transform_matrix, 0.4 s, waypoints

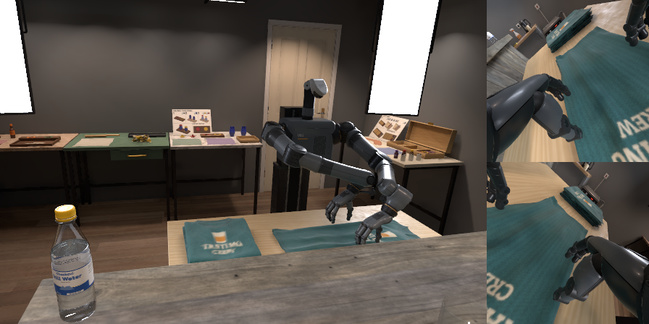R 462 18 63, 0 0 -100, 4 -100 0, 71, tips 16 3 124, 28 91 125, 6 91 124, -16 91 121. L 667 29 63, 0 0 -100, -4 100 0, 71, tips 16 -3 124, 28 -91 125, 6 -91 125, -17 -91 121. Base. Camera 1677 -775 729, -93 24 -28, 24 97 3
right matrix: 0.999 0.040 0.003 0.462 0.040 -0.999 0.000 0.018 0.003 0.000 -1.000 0.063; gripper: 0.071; thumb: 0.016 0.003 0.124; index: 0.028 0.091 0.125; middle: 0.006 0.091 0.124; ring: -0.016 0.091 0.121
left matrix: -0.999 -0.038 0.003 0.667 -0.038 0.999 -0.005 0.029 -0.003 -0.005 -1.000 0.063; gripper: 0.071; thumb: 0.016 -0.003 0.124; index: 0.028 -0.091 0.125; middle: 0.006 -0.091 0.125; ring: -0.017 -0.091 0.121
base: 0.000 0.000 0.000

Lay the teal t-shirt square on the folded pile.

right matrix: 1.000 -0.024 0.009 0.460 -0.024 -1.000 0.008 0.025 0.009 -0.008 -1.000 0.023; gripper: 0.072; thumb: 0.017 0.003 0.124; index: 0.027 0.091 0.125
left matrix: -1.000 0.023 -0.004 0.666 0.023 1.000 -0.006 0.018 0.004 -0.006 -1.000 0.022; gripper: 0.072; index: 0.027 -0.090 0.125; middle: 0.006 -0.090 0.125; ring: -0.016 -0.091 0.121
